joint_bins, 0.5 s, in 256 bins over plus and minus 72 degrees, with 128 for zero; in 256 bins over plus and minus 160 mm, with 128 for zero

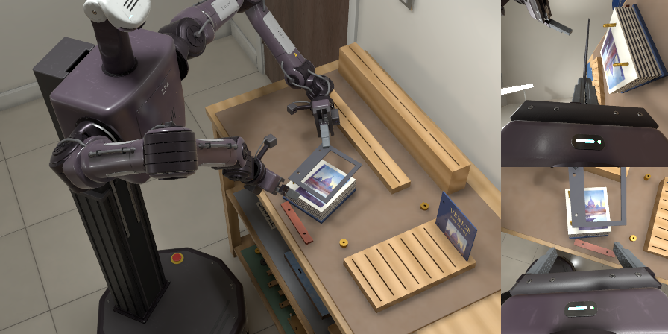R joints 123 6 -132 122 -18 -13 -56, 384 102 153, 25 51 -83, 94 -31 9, 110. L joints 33 85 -83 94 27 56 148, 443 301 131, 44 -89 -11, 9 16 -98, 2. Torso joints 763. Base. Camera 874 -925 1498, -32 59 -74, 90 42 -6

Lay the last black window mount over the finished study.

128 128 128 128 128 128 128 255 121 116 119 113 157 132 151 1 129 128 128 128
